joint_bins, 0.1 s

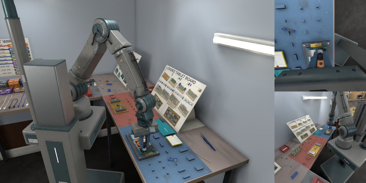R joints 105 31 -13 117 12 34 -154, -133 -401 53, 0 1 -100, -47 88 1, 17. Torso joints 490. Base. Camera -817 -456 636, 90 12 -41, 12 -99 0

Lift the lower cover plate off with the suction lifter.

126 127 128 127 127 131 130 0 128 128 128 128
